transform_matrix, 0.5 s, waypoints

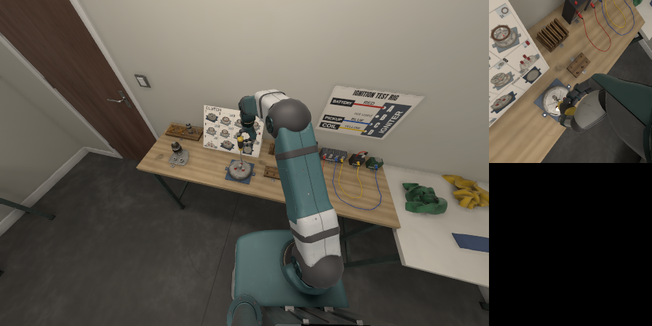R 640 200 276, 13 59 -80, -17 -78 -60, 26, tips 16 27 123, 24 62 124, 6 74 125. Base. Head 1 54. Camera 13 173 925, 59 1 -81, 2 -100 0
matrix: 0.977 -0.173 0.127 0.640 -0.214 -0.780 0.587 0.200 -0.003 -0.601 -0.799 0.276; gripper: 0.026; thumb: 0.016 0.027 0.123; index: 0.024 0.062 0.124; middle: 0.006 0.074 0.125
base: 0.000 0.000 0.000
head: 0.017 0.943

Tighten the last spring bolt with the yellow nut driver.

matrix: 0.545 -0.671 0.502 0.637 -0.838 -0.437 0.327 0.202 0.000 -0.599 -0.801 0.273; gripper: 0.011; thumb: 0.018 0.051 0.115; index: 0.022 0.053 0.121; middle: 0.006 0.053 0.117
head: 0.015 0.941
